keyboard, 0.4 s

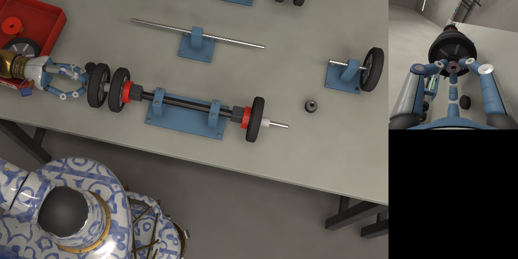R -297 1208 518, 97 5 -23, -5 100 2, 25, tips 0 -20 147, 18 10 147, -18 11 147. Base. Camera 1293, 0 95 30, 100 0 0

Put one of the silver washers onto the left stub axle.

> d15 r1 s3 x25 thumb 0 3 -1 index -1 0 0 middle 2 -2 0
